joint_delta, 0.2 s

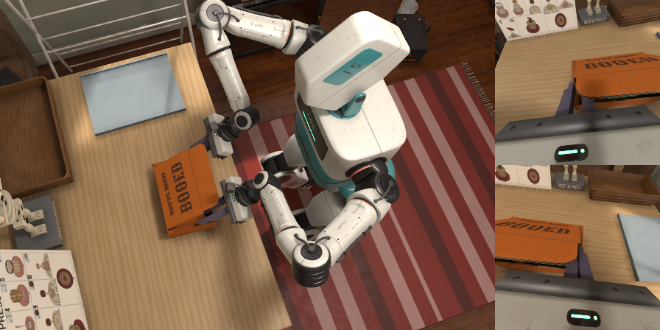R joints 111 25 -120 129 -135 79 120, 494 -100 104, 74 -4 -67, -7 -100 -2, 2. L joints 115 29 -125 130 -138 70 116, 504 106 104, 74 -4 -67, -4 -100 2, 16. Torso joints 279. Base. Camera 547 502 1588, -14 -32 -93, -95 32 4

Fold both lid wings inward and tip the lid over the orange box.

R499502500500498497500498 L510508507559502540527500
